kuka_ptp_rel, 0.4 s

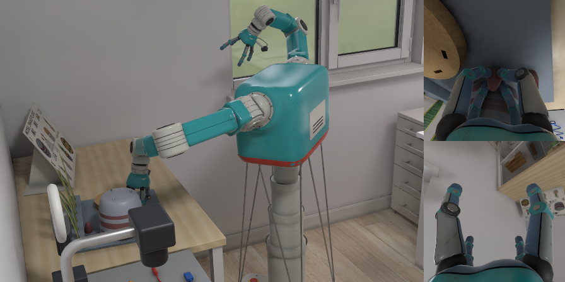R joints 97 91 -35 139 105 -98 29, 329 -277 434, 64 1 -76, 53 72 46, 126, tips 0 -73 123, 72 0 123, 0 72 123, -72 0 123. L joints 47 85 -66 113 68 -76 104, 388 472 38, 6 24 -97, -51 -83 -24, 20, tips 0 16 122, 16 0 122, 0 -17 123, -17 0 123. Torso joints 436. Base. Camera -674 1853 920, 44 -82 -35, -89 -46 -5

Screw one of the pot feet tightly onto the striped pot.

R: PTP_REL {A1 0.14, A2 -0.16, A3 -0.03, A4 -0.13, A5 0.01, A6 -0.16, A7 0.03}
L: PTP_REL {A1 8.20, A2 6.41, A3 2.59, A4 4.70, A5 10.11, A6 -7.14, A7 2.08}
L: GRIP(5.0)
